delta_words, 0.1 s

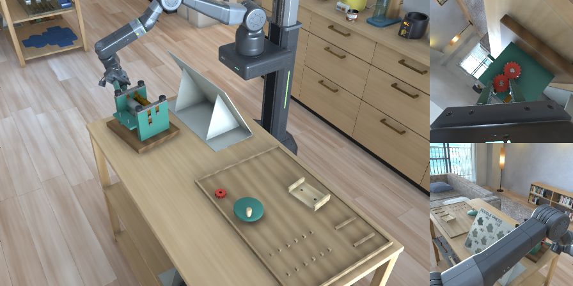R -383 947 1496, 38 31 -87, 51 71 48, 35. Base. Camera 1073, 0 63 78, 100 0 0

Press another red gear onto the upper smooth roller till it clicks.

R right 5 up 2 near 5 cw 1 tipright 1 close 13
